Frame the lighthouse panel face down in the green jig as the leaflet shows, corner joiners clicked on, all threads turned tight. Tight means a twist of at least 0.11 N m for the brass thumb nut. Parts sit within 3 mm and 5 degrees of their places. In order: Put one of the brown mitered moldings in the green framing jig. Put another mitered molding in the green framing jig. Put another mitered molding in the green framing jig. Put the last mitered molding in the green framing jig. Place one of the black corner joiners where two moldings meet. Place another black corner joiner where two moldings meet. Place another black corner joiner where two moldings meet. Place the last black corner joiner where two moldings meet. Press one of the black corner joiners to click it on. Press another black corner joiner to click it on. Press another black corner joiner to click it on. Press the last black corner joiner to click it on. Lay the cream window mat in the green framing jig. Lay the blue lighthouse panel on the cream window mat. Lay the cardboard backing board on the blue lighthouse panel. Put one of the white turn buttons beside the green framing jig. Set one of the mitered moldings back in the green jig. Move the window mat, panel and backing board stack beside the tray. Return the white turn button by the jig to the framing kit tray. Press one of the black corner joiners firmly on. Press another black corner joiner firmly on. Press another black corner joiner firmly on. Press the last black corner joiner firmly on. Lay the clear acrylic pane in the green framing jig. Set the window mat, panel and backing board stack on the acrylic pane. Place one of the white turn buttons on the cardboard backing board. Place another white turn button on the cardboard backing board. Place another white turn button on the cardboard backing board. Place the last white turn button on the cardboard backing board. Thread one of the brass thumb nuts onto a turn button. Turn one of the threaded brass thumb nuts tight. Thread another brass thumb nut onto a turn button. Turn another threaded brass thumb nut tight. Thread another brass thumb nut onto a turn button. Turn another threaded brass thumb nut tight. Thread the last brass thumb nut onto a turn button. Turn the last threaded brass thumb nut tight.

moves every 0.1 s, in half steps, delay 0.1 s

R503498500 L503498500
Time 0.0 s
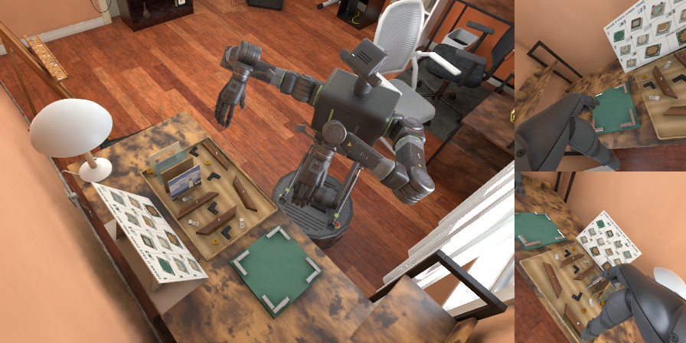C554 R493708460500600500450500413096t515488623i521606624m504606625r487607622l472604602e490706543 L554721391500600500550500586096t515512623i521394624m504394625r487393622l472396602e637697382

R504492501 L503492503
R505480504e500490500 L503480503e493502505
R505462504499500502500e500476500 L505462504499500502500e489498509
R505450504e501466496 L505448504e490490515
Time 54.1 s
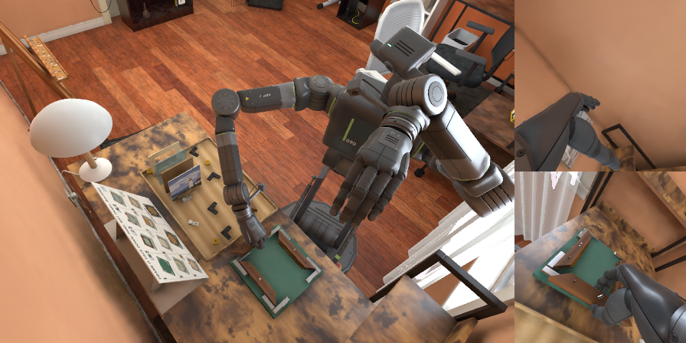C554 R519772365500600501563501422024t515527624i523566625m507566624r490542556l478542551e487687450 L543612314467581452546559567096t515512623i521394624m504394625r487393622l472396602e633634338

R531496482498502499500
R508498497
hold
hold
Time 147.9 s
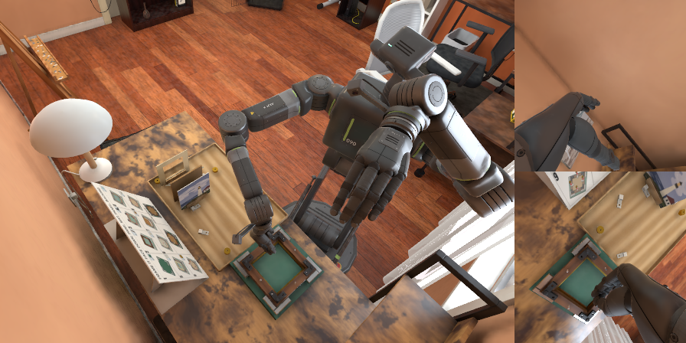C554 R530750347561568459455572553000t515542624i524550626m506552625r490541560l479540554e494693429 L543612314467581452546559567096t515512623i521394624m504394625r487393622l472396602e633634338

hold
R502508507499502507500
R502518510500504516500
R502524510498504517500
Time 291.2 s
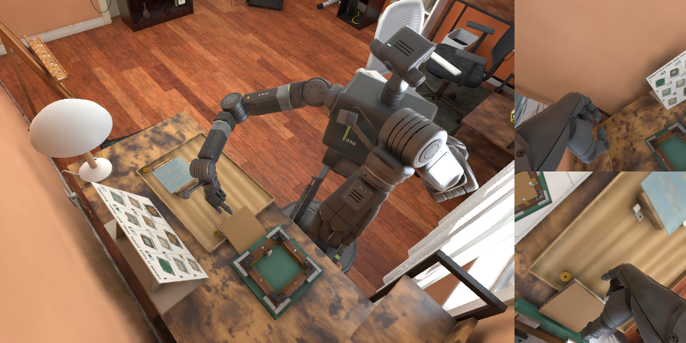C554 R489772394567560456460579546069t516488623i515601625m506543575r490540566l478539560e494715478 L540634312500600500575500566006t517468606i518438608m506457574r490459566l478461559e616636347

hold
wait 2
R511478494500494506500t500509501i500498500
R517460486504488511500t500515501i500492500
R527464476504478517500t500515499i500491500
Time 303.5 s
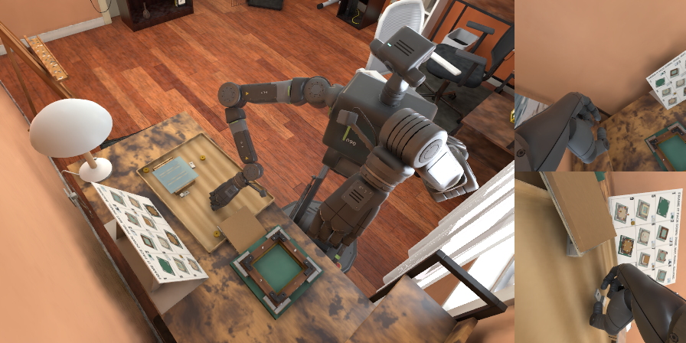C554 R477788415445578528452497413013t517527606i517567608m506543574r490541565l478540558e492706484 L540634312500600500575500566006t517468606i518438608m506457574r490459566l478461559e616636347

Rl501500502
Rr500499501
R503494500
R503480500l500499501
R502464501498500499500
R502458501497498492500
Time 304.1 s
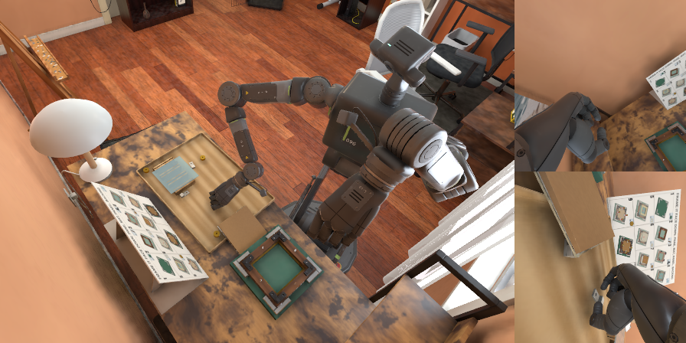C554 R477786415445578528452497412013t517527606i517567608m506543574r490540566l479539559e492705485 L540634312500600500575500566006t517468606i518438608m506457574r490459566l478461559e616636347

R500462503493498486500
R499466502490496478500
R497470503485494471500
R497470503484494467500
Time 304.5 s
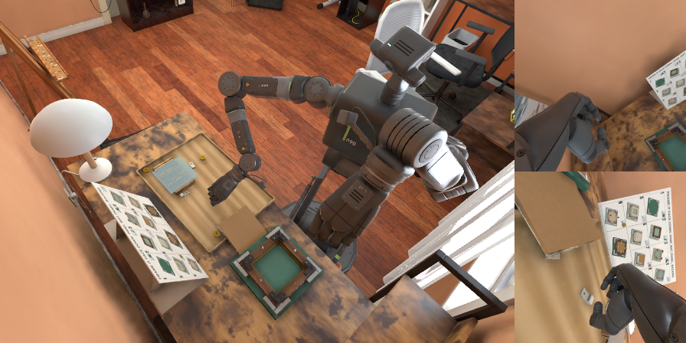C554 R477779415456587521454498411013t517527606i517567608m506543574r490540566l478539560e492696493 L540634312500600500575500566006t517468606i518438608m506457574r490459566l478461559e616636347

R497470503484494467500
R497470503485494466500
R497472503485494466500
R497472503486496467500
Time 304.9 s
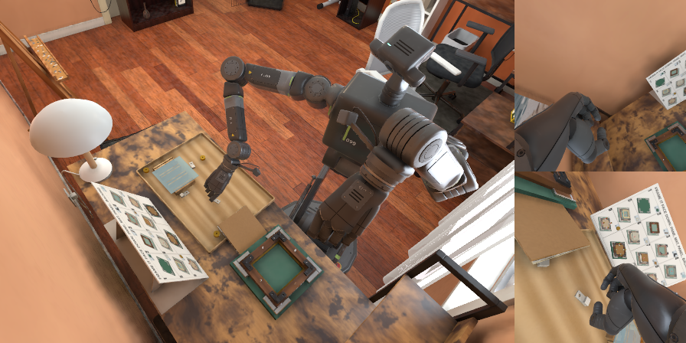C554 R477774415477597510457499410013t517527606i517567608m506543574r490540566l478539560e494688501 L540634312500600500575500566006t517468606i518438608m506457574r490459566l478461559e616636347

R496472502486496467500
R496474502487496470500
R497478500488496477500
R500486500493498486500
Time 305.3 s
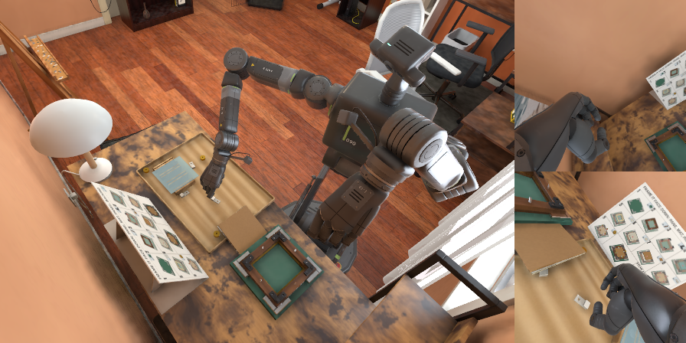C554 R477770415496600502459500409013t517527606i517567608m506543574r490540566l478539560e496684505 L540634312500600500575500566006t517468606i518438608m506457574r490459566l478461559e616636347

hold
hold
hold
Rt500499501i500501502
Rt501494509i499509511m499501509
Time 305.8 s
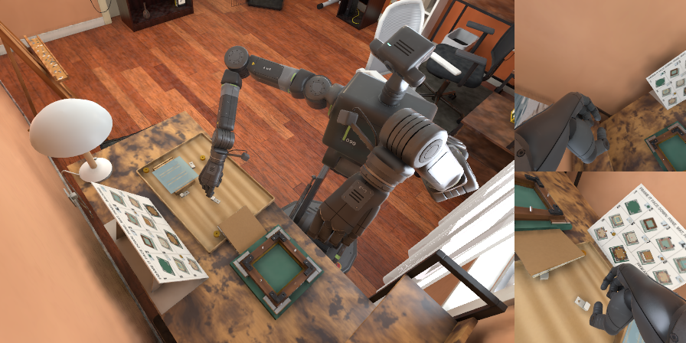C554 R477769415500600500460500408013t517527606i517567608m506543574r490540566l478539560e496683506 L540634312500600500575500566006t517468606i518438608m506457574r490459566l478461559e616636347

Rt501481517i501522517m498515535
Rt500470516i503532513m499537547
Rt500471507i505527504m501557536
Rt498481500i506513499m502542515
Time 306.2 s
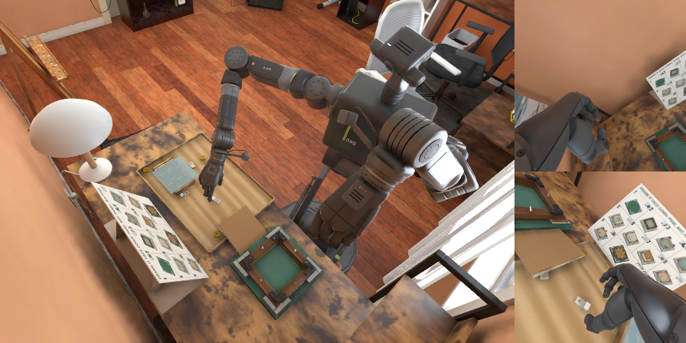C554 R477769415500600500460500408079t518497625i520602625m505580624r490540566l478539560e496683506 L540634312500600500575500566006t517468606i518438608m506457574r490459566l478461559e616636347

Rt497491498i504504499m501525501
Rt498496499m500511499
hold
R510496482500498500500t500507501i500494501m500492500
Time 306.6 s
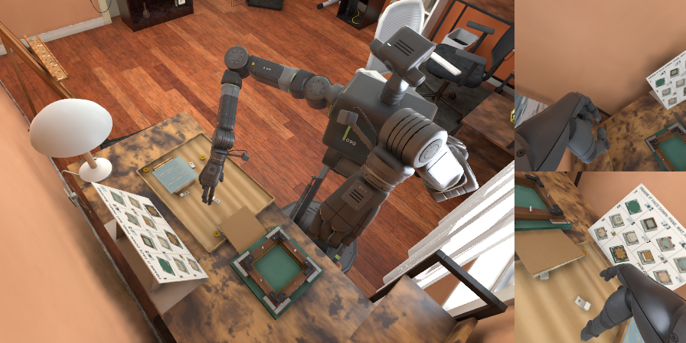C554 R477769415500600500460500408096t515488623i524606624m506606625r490540566l478539560e496683506 L540634312500600500575500566006t517468606i518438608m506457574r490459566l478461559e616636347

R525496447500494500500t500511501i500488501m500488500
R539496412500492500500t500513501i500488500m500488500
R547498395500490500500t500512500i500489500m500488500e469540423
R549496389500490500500t500512500i500488500m500488500
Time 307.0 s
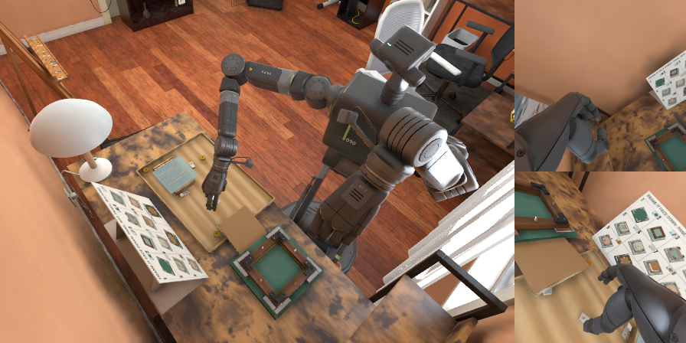C554 R483769401500600500464500407073t515502624i523591625m506591625r490540566l478539560e492689496 L540634312500600500575500566006t517468606i518438608m506457574r490459566l478461559e616636347

R549494386499490502500t500513500i500488500m500488500
R549496389499490502500t500512500i500489500m500488500
R551496390500490500500t500511500i500488500m500488500
R551496390500490500500t500509500i500493500m500495500
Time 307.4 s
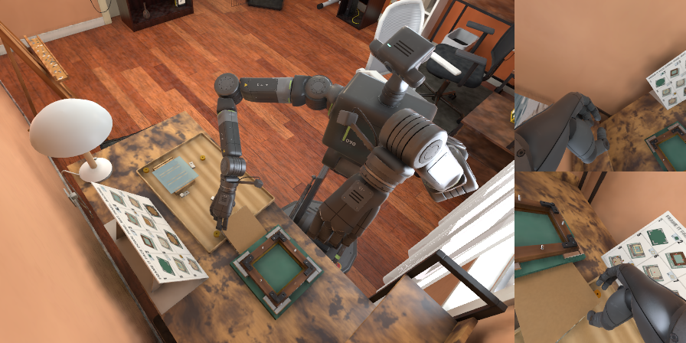C554 R493769378500600500471500404042t515518624i523575626m506574625r490540566l478539560e488698476 L540634312500600500575500566006t517468606i518438608m506457574r490459566l478461559e615636347

R549494389499488502500t500502500i500495500m500495500
R549496389499488502500t500503500i500497500e508520390
R549496389500490500500t500501500i500499500m500499500
R547496398500490500500t500507499i500496499m500498499r500501499l500501498
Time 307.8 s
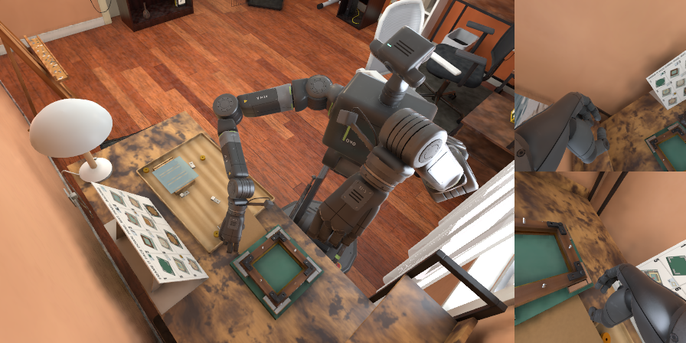C554 R501769358500600500478500402033t515522625i523570626m506570625r490540566l478539560e488702459 L540634312500600500575500566006t517468606i518438608m506457574r490459566l478461559e616636347

R543496408499492502500t500501500i500499500m500499500r500501500l501500500
R531494434499494502500t500504499i500498499m500497499l501500500
R516496469t500499500i500501500m501500500r500500501l500500501
hold
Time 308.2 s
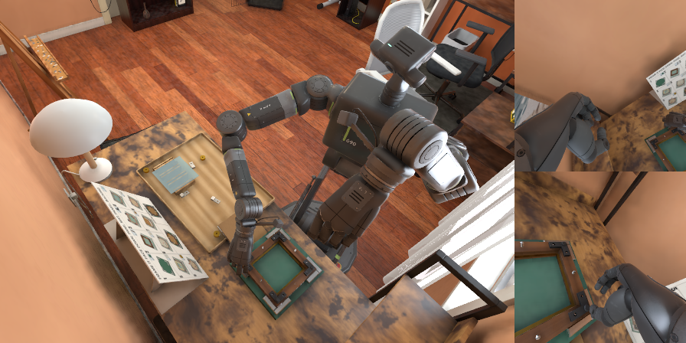C554 R508768341500600501483501401027t515526624i523568625m506568625r490541566l479539559e493704441 L540634312500600500575500566006t517468606i518438608m506457574r490459566l478461559e616636347

Rm500501501
R502498501
hold
hold
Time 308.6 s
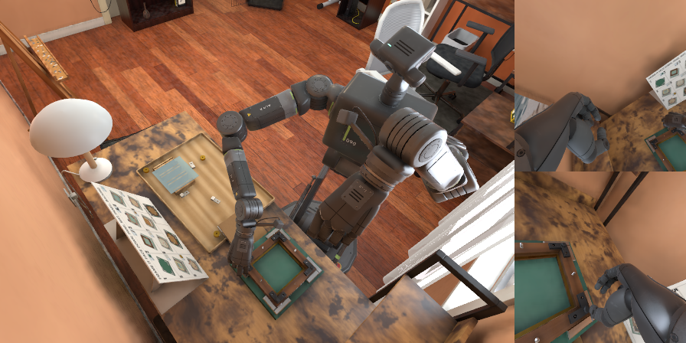C554 R508768341500600500483500401029t515525624i523569625m506569625r490540566l478539560e493704440 L540634312500600500575500566006t517468606i518438608m506457574r490459566l478461559e616636347

hold
hold
hold
R502512501
R502528501
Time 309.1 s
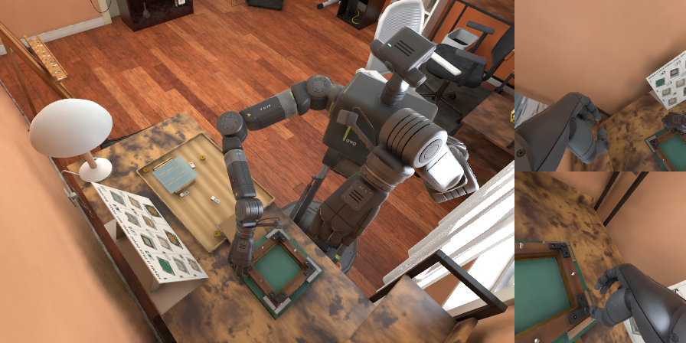C554 R508768341500600500483500401029t515525624i523569625m506569626r490540566l478539560e493704440 L540634312500600500575500566006t517468606i518438608m506457574r490459566l478461559e616636347

R503532500
R503522500
R503518500
R503522503t500502500
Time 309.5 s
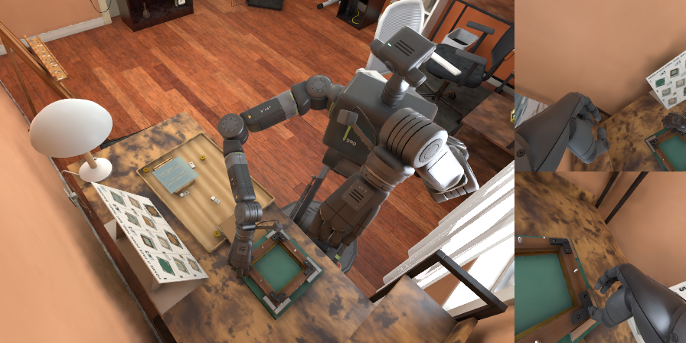C554 R508773341500600500483500401032t515522624i523569625m506569626r490541566l478539560e494707440 L541634312500600500575500566006t517468606i518438608m506457574r490459566l478461559e616636347

R503524503500500500500
Rt501503501
Rt501504501
Rt502504501
Rt502505500
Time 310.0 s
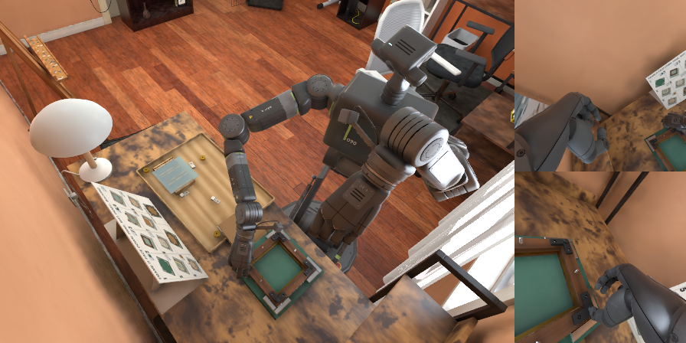C554 R508773341500600500483500401032t513522625i523569625m506569626r490541566l478539560e494707439 L541634312500600500575500566006t517468606i518438608m506457574r490459566l478461559e615636347

R500510503t503505500
R500486503t503506500e493488505
R515470486
R538466459
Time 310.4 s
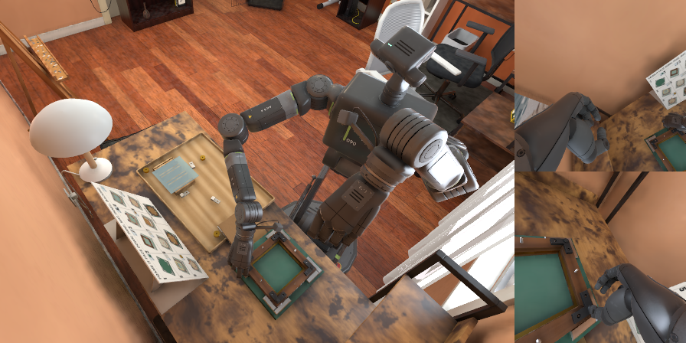C554 R508771340500600501483501401027t516527625i523569625m506569626r490540566l478539560e494705439 L540635312500600500575500566006t517468606i518438608m506457574r490459566l478461559e615636347

R564476436t500498500
R573488426t499497500
R577494418e551506414
R576496415e559502411
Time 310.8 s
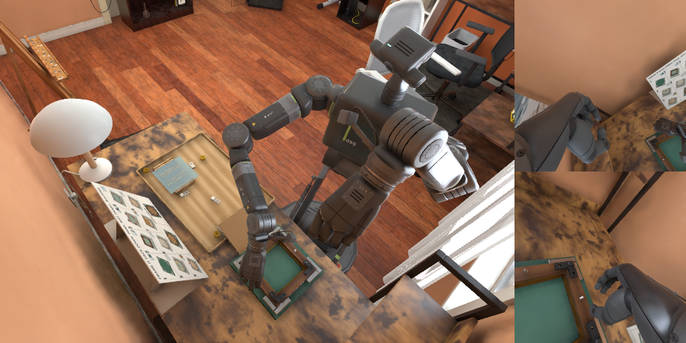C554 R520768328500600500483500401029t516525625i523569625m506569626r490540566l478539560e498706429 L541634312500600500575500566006t517468606i518438608m506457574r490459566l478461559e616636347

R572496417e565504416
R569498424e567502423
R557506441
R536518465
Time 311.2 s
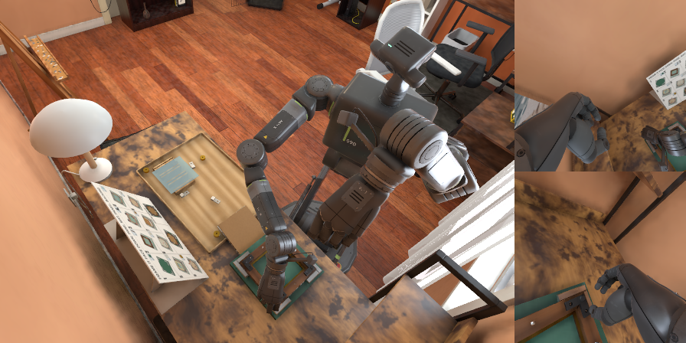C554 R534768312500600501483500401029t515525625i523569625m506569626r490541566l478539560e511707412 L541634312500600500575500566006t517468606i518438608m506457574r490459566l478461559e616636347

R515528486
R504526498
R500522503
R499524504
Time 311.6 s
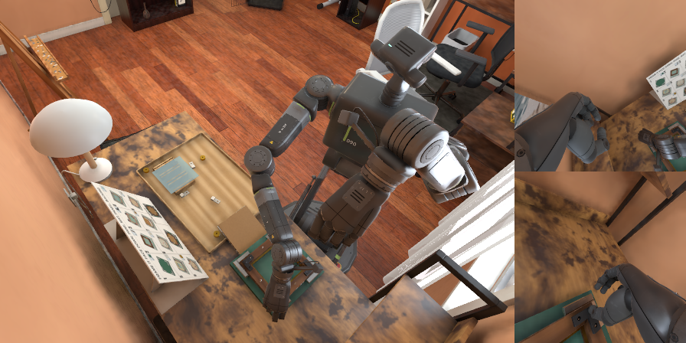C554 R537772308500600500483500401030t515524625i523569625m506569626r490540566l478539560e517709407 L541634312500600500575500566006t517468606i518438608m506457574r490459566l478461559e616636347

R499528504
hold
hold
Rt501500500
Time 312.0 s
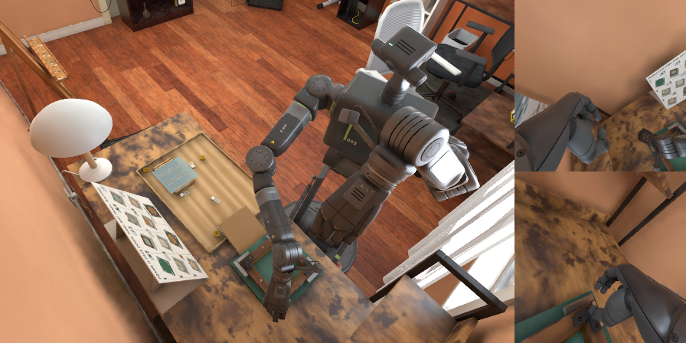C554 R537772308500600500483500401030t514524624i523569625m506569626r490540566l478539560e518709406 L541634312500600500575500566006t517468606i518438608m506457574r490459566l478461559e615636347

hold
R498522506
R498500506
R502478510t502500501
R527468526
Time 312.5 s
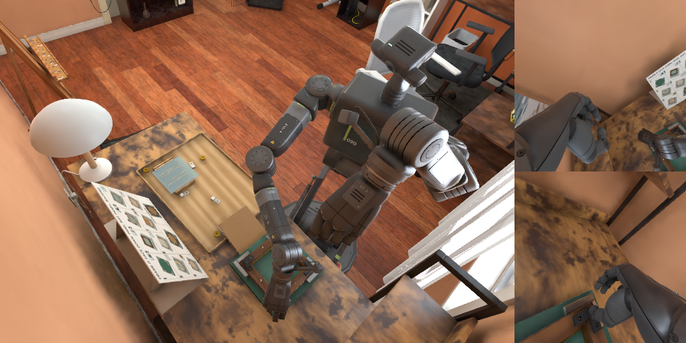C554 R537773309500600501483501401029t515525624i523569625m506569626r490540566l478539560e518709406 L541634312500600500575500566006t517468606i518438608m506457574r490459566l478461559e615636347

R554470550e472494523
R574484570t499500500e475504526
R580492575e483510522
R585498576e493518518
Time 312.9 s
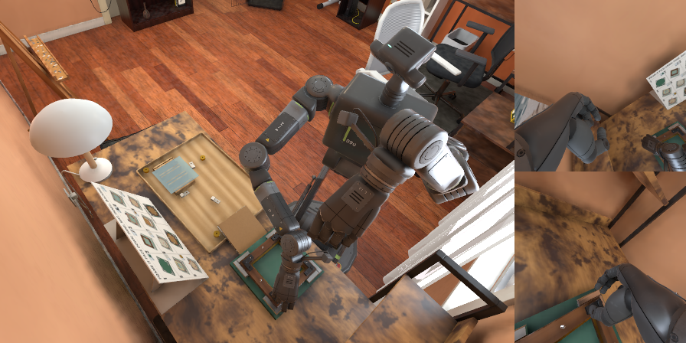C554 R548768318499600499483499401030t515524625i523569625m506569626r490541566l478539560e512709412 L541634312500600500575500566006t517468606i518438608m506457574r490459566l478461559e616636347

R583500572e499518513
R581502571e505520510
R573502566e508520507
R550514546e509522505
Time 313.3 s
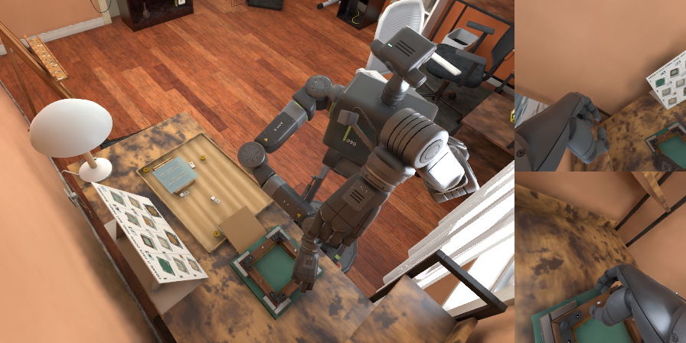C554 R562768331499600499483499401030t515524625i523569625m506569626r490541566l478539560e512712414 L541634312500600500575500566006t517468606i518438608m506457574r490459566l478461559e616636347

R527526524e509520502
R511530509
R503522503
R502520501
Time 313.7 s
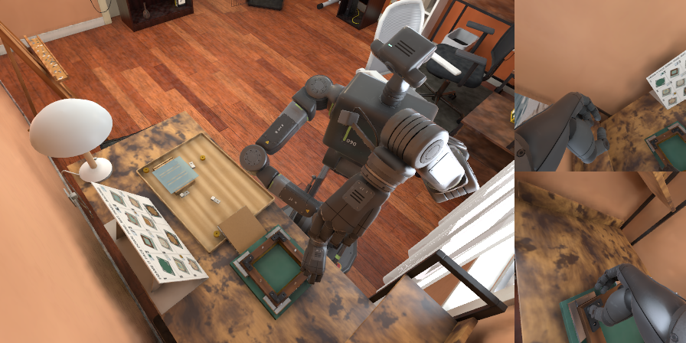C554 R569772337499600500483500401030t515524625i523569625m506569626r490541566l478539560e514716414 L541634312500600500575500566006t517468606i518438608m506457574r490459566l478461559e615636347

R500526503t501501500
R497528503
Rt503501500
hold
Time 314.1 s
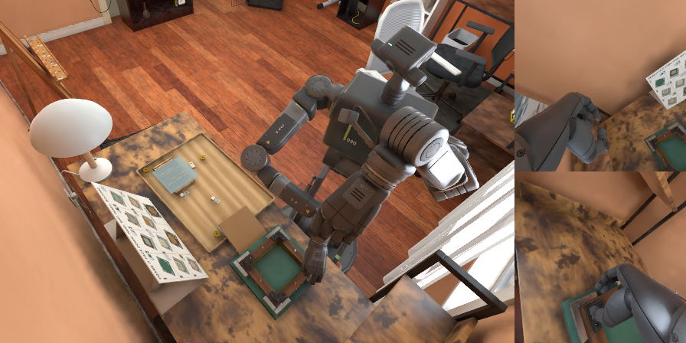C554 R569773337500600500483500401030t513524624i523569625m506569626r490541566l478539560e514716414 L541634313500600500575500566006t517468606i518438608m506457574r490459566l478461559e615636347

Rt504501501
hold
R497512503t505501501
R496488505t505502501
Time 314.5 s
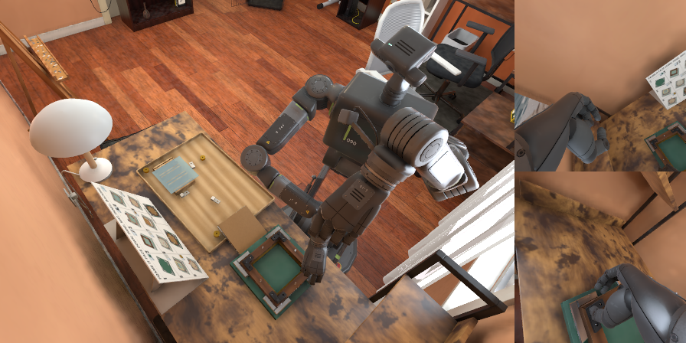C554 R569773337500600501483501401030t513524624i523569625m506569626r490541566l478539560e514716414 L541634312500600500575500566006t517468606i518438608m506457574r490459566l478461559e615636347

R484472518
R466466539t501500501e456480538
R445478566t498499500e440480562
R433490580e435484581
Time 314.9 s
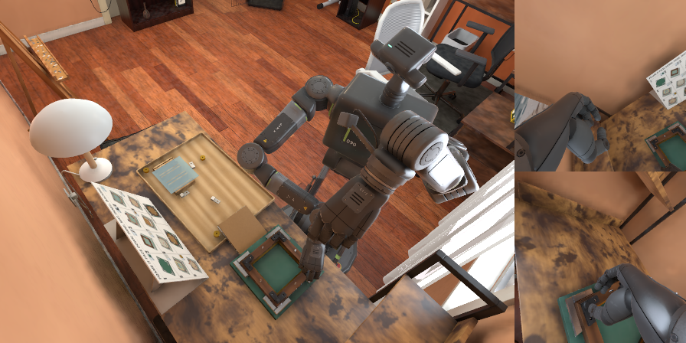C554 R564768342500600500483500401029t517525625i523569625m506569626r490541566l478539560e507713421 L541634311500600500575500566006t517468606i518438608m506457574r490459566l478461559e616636347

R428498583e437486591
R426498584t499500500
R429500581
R433498577
